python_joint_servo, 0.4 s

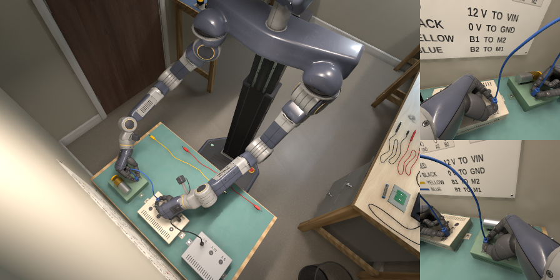R joints 66 35 -74 69 79 -41 -3, 567 -230 861, 11 67 -74, 99 -12 4, 0, tips 18 36 124, 16 56 127, 7 45 62, -10 43 56, -22 42 51. L joints -22 29 9 58 35 -44 5, 587 -79 860, -6 -67 -74, -99 11 -2, 1, tips 18 -34 124, 16 -54 126, 7 -46 63, -10 -43 56, -22 -42 51. Torso joints 651. Base. Camera 704 167 1819, -45 -22 -87, -56 82 8
right.servo_j([1.147, 0.619, -1.286, 1.209, 1.383, -0.722, -0.058])
right.gripper.move(0.000)
right.move_thumb(0.018, 0.036, 0.124)
right.move_index(0.016, 0.056, 0.127)
right.move_middle(0.007, 0.045, 0.062)
right.move_ring(-0.010, 0.043, 0.056)
right.move_little(-0.022, 0.042, 0.051)
left.servo_j([-0.386, 0.506, 0.149, 1.006, 0.614, -0.763, 0.082])
left.gripper.move(0.001)
left.move_thumb(0.018, -0.034, 0.124)
left.move_index(0.016, -0.054, 0.126)
left.move_middle(0.007, -0.046, 0.063)
left.move_ring(-0.010, -0.043, 0.056)
left.move_little(-0.022, -0.042, 0.051)
torso.move(0.651)
base.move(0.000, 0.000, 0.000)

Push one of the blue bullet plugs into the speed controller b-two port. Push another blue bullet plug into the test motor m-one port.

right.servo_j([1.154, 0.631, -1.302, 1.239, 1.330, -0.736, -0.007])
right.move_thumb(0.018, 0.034, 0.124)
right.move_index(0.016, 0.057, 0.127)
right.move_ring(-0.011, 0.043, 0.056)
right.move_little(-0.021, 0.042, 0.050)
left.servo_j([-0.389, 0.507, 0.141, 1.031, 0.560, -0.799, 0.122])
left.gripper.move(0.000)
left.move_thumb(0.018, -0.033, 0.124)
left.move_index(0.016, -0.056, 0.126)
left.move_little(-0.021, -0.042, 0.051)
torso.move(0.650)
